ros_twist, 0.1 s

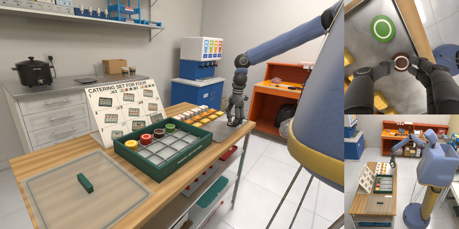R 561 -579 37, 0 0 -100, -88 47 0, 33, tips 0 -27 177, 15 28 179, -15 28 179. Base. Camera 132 407 471, 65 -66 -37, -71 -71 3

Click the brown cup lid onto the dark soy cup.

twist: {linear: {x: 0.000, y: 0.003, z: 0.101}, angular: {x: 0.00, y: 0.00, z: 0.00}}
gripper: {position: 0.018}
thumb: {thumb_x: 0.000, thumb_y: 0.000, thumb_z: 0.000}
index: {index_x: 0.000, index_y: 0.000, index_z: 0.000}
middle: {middle_x: 0.000, middle_y: 0.000, middle_z: 0.000}
cmd_vel: {linear: {x: 0.000, y: 0.000}, angular: {z: 0.00}}
